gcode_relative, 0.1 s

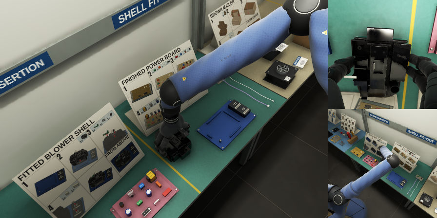R 752 -450 852, -1 0 -100, 44 90 0, 113, tips 0 -70 177, 15 65 178, -15 65 178. Base. Camera 493 68 1804, 31 -55 -78, -91 -41 -7

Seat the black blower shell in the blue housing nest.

G91 G1 X0.2 Y-0.4 Z-1.2 A0.0 B0.0 C0.0 S99.3
M100 (thumb) 0.0 -1.5 0.8
M100 (index) 0.0 -3.9 -0.4
M100 (middle) 0.0 -4.9 -0.4
